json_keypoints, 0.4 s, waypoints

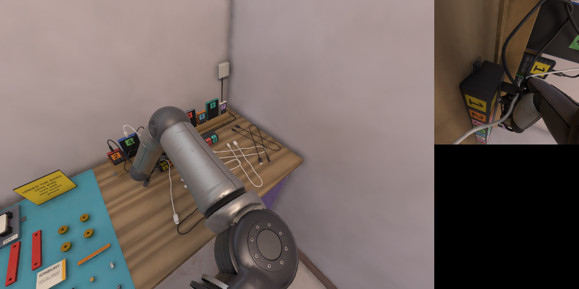R 506 -441 895, -34 -75 -57, 86 -49 13, 0, tips 8 34 88, 16 46 92, 5 38 53, -8 36 47. Base. Head -63 46. Camera 85 -74 1491, 31 -61 -72, -89 -45 0
{"arm": {"points": [546.5, -351.3, 963.3, 497.4, -436.1, 893.4, 514.7, -445.9, 896.0], "thumb": [8.3, 33.7, 88.5], "index": [15.6, 45.6, 91.9], "middle": [5.4, 38.2, 52.8], "ring": [-8.5, 36.1, 47.0]}, "base": [0.0, 0.0, 0.000], "head": [-1.102, 0.809]}

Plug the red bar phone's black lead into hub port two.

{"arm": {"points": [545.9, -340.8, 954.4, 496.3, -425.7, 884.9, 513.7, -435.4, 887.1], "thumb": [17.1, 51.9, 76.7], "index": [20.6, 24.5, 75.2], "middle": [5.4, 38.0, 52.9], "ring": [-8.4, 36.0, 47.1]}, "base": [0.0, 0.1, 0.000]}
